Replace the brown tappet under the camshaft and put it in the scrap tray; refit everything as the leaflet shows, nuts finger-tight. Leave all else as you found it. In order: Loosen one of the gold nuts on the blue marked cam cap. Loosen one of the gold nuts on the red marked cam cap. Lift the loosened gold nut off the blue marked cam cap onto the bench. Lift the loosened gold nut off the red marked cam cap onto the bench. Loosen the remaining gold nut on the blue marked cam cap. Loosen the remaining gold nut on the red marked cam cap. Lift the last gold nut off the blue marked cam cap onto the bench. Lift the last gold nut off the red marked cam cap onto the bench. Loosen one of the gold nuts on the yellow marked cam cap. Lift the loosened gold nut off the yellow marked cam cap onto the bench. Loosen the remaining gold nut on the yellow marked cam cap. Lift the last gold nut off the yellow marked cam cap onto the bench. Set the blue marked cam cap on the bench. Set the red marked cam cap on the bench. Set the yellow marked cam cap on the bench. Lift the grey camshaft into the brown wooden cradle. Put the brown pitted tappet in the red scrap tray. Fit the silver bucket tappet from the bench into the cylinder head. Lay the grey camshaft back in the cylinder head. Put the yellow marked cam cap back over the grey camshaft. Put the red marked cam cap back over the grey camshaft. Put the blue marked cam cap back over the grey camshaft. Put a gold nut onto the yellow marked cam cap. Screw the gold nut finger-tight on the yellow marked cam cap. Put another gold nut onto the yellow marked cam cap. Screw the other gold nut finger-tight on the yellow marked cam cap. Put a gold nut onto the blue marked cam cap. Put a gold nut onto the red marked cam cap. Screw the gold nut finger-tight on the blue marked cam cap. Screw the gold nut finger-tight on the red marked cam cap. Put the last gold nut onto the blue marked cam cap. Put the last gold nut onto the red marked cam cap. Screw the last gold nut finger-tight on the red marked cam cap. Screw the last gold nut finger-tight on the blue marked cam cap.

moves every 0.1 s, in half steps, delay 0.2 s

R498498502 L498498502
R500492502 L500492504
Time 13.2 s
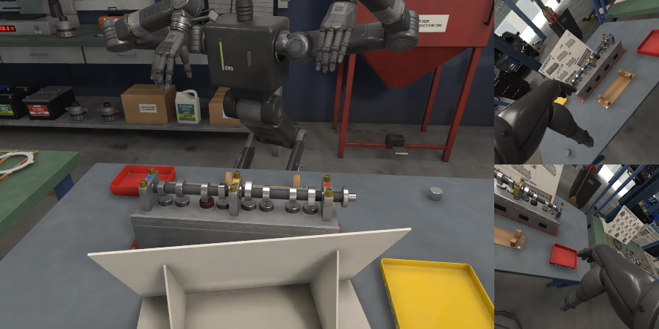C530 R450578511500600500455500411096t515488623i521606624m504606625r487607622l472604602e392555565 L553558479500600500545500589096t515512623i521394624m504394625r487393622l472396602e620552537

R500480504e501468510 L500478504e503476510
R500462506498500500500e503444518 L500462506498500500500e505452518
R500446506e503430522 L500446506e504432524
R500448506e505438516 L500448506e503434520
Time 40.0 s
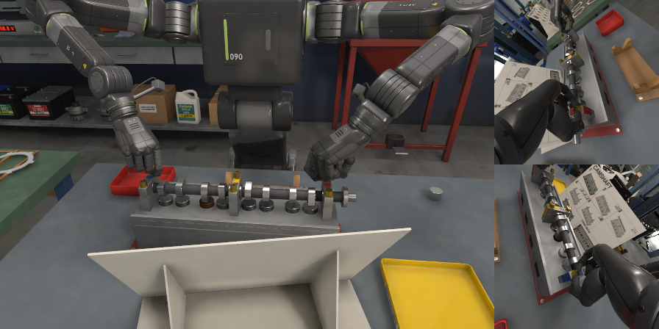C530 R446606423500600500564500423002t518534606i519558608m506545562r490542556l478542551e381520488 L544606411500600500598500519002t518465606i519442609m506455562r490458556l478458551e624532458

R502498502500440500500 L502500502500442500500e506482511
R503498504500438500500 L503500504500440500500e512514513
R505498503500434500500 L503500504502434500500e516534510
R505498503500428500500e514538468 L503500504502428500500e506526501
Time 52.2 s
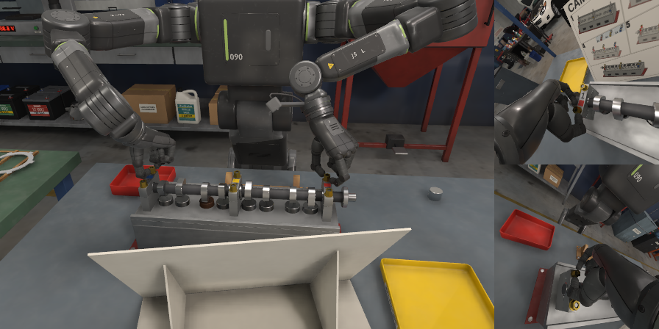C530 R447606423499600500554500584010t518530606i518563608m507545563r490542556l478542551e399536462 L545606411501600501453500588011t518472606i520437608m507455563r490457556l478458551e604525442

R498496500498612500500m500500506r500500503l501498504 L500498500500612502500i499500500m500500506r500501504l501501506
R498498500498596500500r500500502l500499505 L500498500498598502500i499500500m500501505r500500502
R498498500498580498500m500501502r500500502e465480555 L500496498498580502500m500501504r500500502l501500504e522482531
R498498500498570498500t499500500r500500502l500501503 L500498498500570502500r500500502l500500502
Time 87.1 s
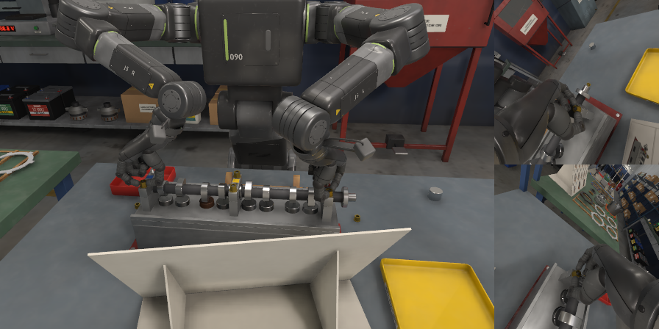C530 R445607411500600500401500512005t518532607i518560608m507544574r490540566l479539560e415528453 L542606399500600500440500420005t517468606i518439608m506456574r490460566l478461560e576535430

Rt500505497i501493496m500500499r500500499l500500499 Lt501499498i501503498
Rt501513493i502487491m500500497r500500497l500500497 Lt501491495i502510494m500500497r500499498l501500498
Rt502518489i504481487 Lt502484490i503516489r500500497
Ri503482487m500500497r500500497 Lt502483490i504517488m500500497l501499497
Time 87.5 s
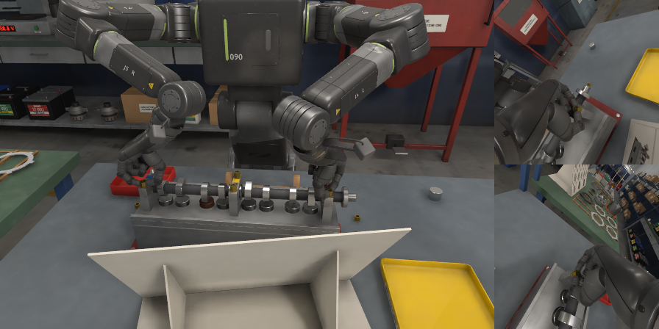C530 R445607411500600500401500512002t518534606i519558608m507544573r490540566l479539559e414528453 L542606399500600500440500420003t518467606i518442608m506456574r490460566l478461560e576535430

Rt502519489i502480487m500500497r500500497l501501498 Lt502481490i504519488m500500497r500500497l501500497
R503496504m500500497l501501498 Lm500500497r500500497
Rm500500497r500500497l501501498 Lm500500497r500500497l500500498
R503496504i504480486m500500497r500500497l500500498 L501498504i504520487m500500497r500500497l500500498
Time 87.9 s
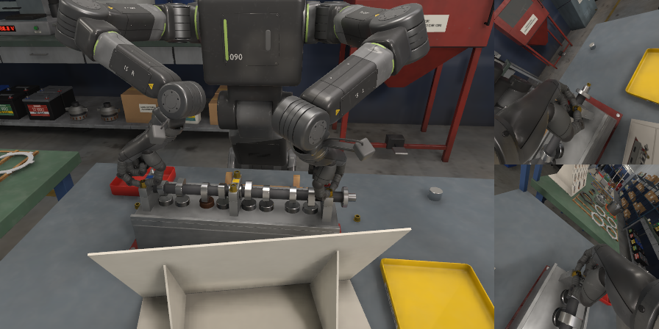C530 R445607411500600500401500512002t517534606i519557609m507544569r490540562l479540556e415528453 L542606399500600500440500420001t518465606i518442608m506456570r490460562l479461556e576535430

L501498504500498500500
Rm500500497r500501497l500500498 Lt502482489i504520486m500500497r500499497l500499498
R503496504500492498500 L500500502500490500500
R501496504500482498500 L500500502500482500500m500500497l500499498
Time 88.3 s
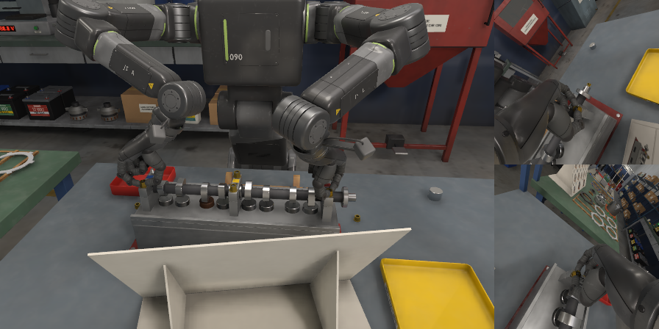C530 R445607411499600500401499512001t517534607i519557609m507544566r490540559l479540553e415528453 L542606399500600500440500420001t518465606i519442609m506456567r490460559l479461554e576535430

R501496504498474500500m500501498r500501499l500501499 L500498502498474500500
R500496502498470500500 L500498502498472500500m500499498r499499499l500499498
R500496502500468500500 L498500502500470500500
R500498502500468500500r499501499l500501499 L498500502500468500500
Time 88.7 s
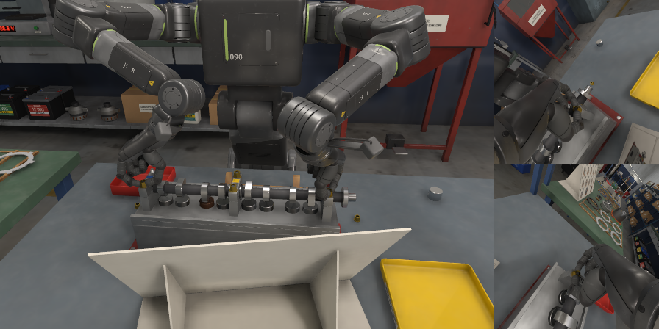C530 R445606411500600500400500499002t519534607i519557609m507544563r490541557l478541552e413528453 L542606399500600500451500413001t517465606i519442609m506456563r490459557l479459552e577536430

R500498502500466500500 L498500502500464500500t504481489r500499499
R500498502500460500500e486484512 L498500500498460500500
R500498500500452500500 L498500500498452500500
R500498500500442500500 L498498500498442502500e525504505
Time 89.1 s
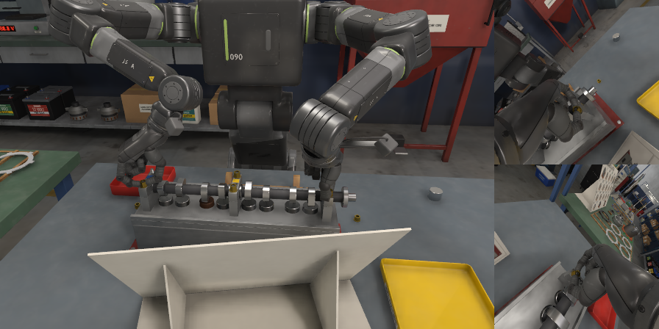C530 R444606411500600500402500480002t520534607i518557609m507545563r490542556l478542551e410526455 L542606399501600500469500405002t516466606i519442609m506455563r490458556l478459551e578537430

R500498500500424500500 L498498500500424502500
R500498500500408500500 L500498498500408500500e555502517
R500498500500396498500e426506563 L500500498498396500500
R500498500500390498500 L500500498498390500500
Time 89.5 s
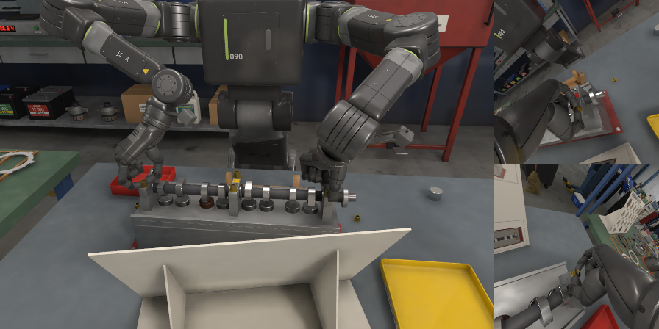C530 R444606410500600500417500444002t518534607i519557609m507545563r489542556l478542551e404523460 L542606399500600500508500400002t518466606i519442609m506455563r490458556l478459551e583538432

R502498500500388498500e422528579 L502498498498390500500e591496542
R502498500498394500500 L502498498500394500500
R502498502498404498500 L502498500500404500500e575486544
R502498502500414498500 L502498500500414502500
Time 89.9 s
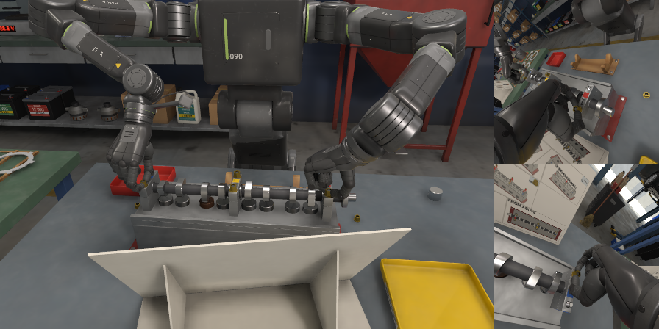C530 R444606410500600501485501401002t518534607i519557609m507545563r489542556l478542551e389525473 L542606398501600500578499438002t518466606i519442609m506455563r490458556l478459551e599538438

R502498502502424500500 L502498500498424502500
R502498502500432500500e503484504 L502498500498432500500e541478533
R500498502500440498500e497502505 L502498502500440500500
R500498502500446498500 L502498502500444500500
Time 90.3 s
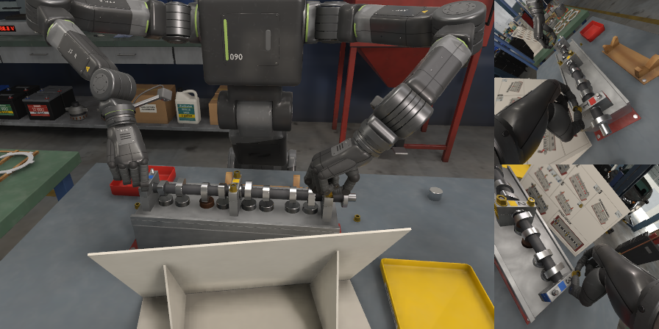C530 R444606409499600501542501409002t518534607i519557609m507545563r489542556l478542551e384524481 L542606398500600500600500491002t518466606i519442609m506455563r490458556l478459551e613536447

R500498500500448500500 L502498502500446500500
R500498500500450500500 L502500502500448500500
R500498502500450500500 L502500502500452500500e499458508
R500496502500452498500 L502500502500454498500
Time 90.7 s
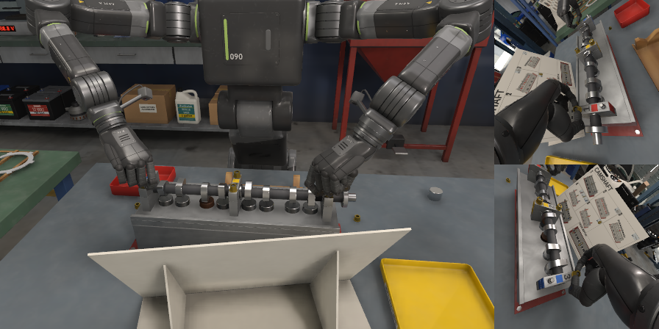C530 R445606409500600500572501431002t518534607i519557609m507545563r489542556l478542551e383526481 L542606397500600500596500529002t518466606i519442609m506455563r490458556l478459551e618530451

R502496502500454498500 L502500502500456498500
R502496502500456500500 L502500502500456500500
R502496502500456500500 L502500502502456500500e479458497
R502496502500456500500 L503500504502456500500e496490501
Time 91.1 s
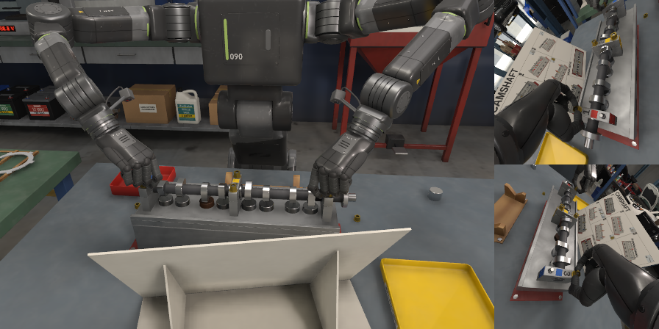C530 R445606409501600500589500454002t518534607i519557609m507545563r489542556l478542551e383534480 L542606397500600500584500554002t518466606i519442609m506455563r490458556l478459551e616521453

R502496502498456500500 L503500504502456500500e515524504
R502496502498456500500 L503500504500456500500e521544503
R502496502500458500500 L502500502500456500500e520552501
R502498502500440502500e536506457 L501500504500438498500e515566494
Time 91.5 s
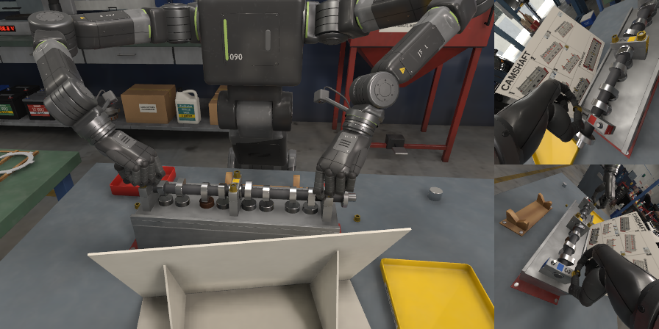C530 R445606409500600500598500482002t518534607i519557609m507545563r489542556l478542551e385538476 L543606398500600501565500576002t518466606i519442609m506455563r490458556l478459551e615517453

R502498502500414502500 L503500504500412498500
R502498502500394500500e573508429 L503500504500394500500
R502498502500388500500 L503500504500386500500
R503498504500388500500 L503500504500386500500
